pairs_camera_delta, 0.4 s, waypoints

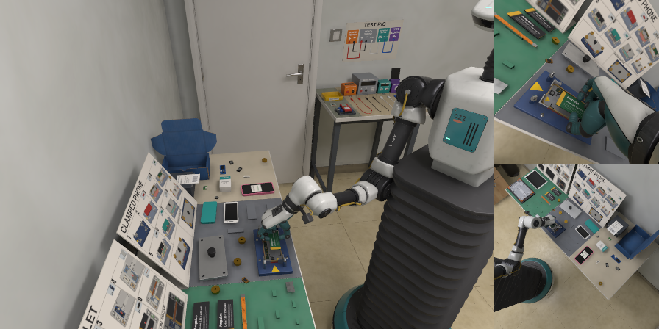R 91 258 1047, 5 84 55, -100 8 -4, 18, tips 18 23 107, 18 68 108, 6 45 65, -10 42 58, -22 41 52. Base. Camera 839, -4 -84 -54

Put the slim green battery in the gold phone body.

position x=+2 y=+11 z=+6 rotation rx=-0.1 ry=-0.1 rz=-0.2 grip=-15 thumb thumb_x=-1 thumb_y=+3 thumb_z=-3 index index_x=+1 index_y=-6 index_z=-2 middle middle_x=+0 middle_y=+0 middle_z=+0 ring ring_x=-1 ring_y=+1 ring_z=-1 little little_x=+0 little_y=+0 little_z=+0 | base forward=+0 left=+0 turn_left=+0.0
